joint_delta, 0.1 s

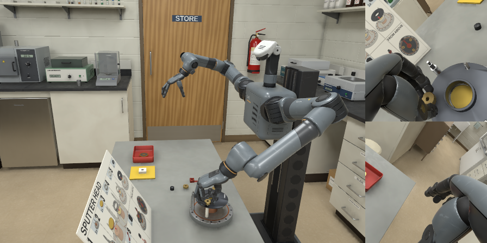R joints 72 101 -50 111 -88 71 -147, 521 -272 290, 0 -1 -100, 100 0 0, 96, tips 17 -13 122, 29 106 123, 6 107 125, -18 107 121. L joints 73 122 -107 102 -41 28 131, 452 511 92, 0 1 -100, -98 18 0, 17, tips 17 -30 124, 25 -64 125, 6 -62 124, -14 -43 57. Torso joints 557. Base. Camera 636 1342 681, -10 -94 -33, -99 10 2

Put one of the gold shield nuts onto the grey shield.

L505495487495520502467485t501491498i500505499m500505499r500500500 B500500500
